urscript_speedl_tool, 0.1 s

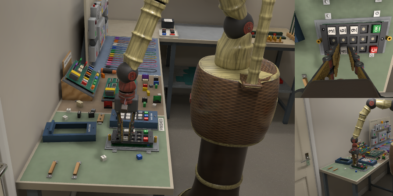R -54 738 1135, 0 100 0, 100 0 -1, 24. Base. Camera 797, 2 44 90, 100 -5 0

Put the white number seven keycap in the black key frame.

speedl(in_tool([0.015, 0.006, -0.101, -0.02, 0.01, -0.09]), a=5)
rq_move(192)
set_base([0.000, 0.000, 0.00])
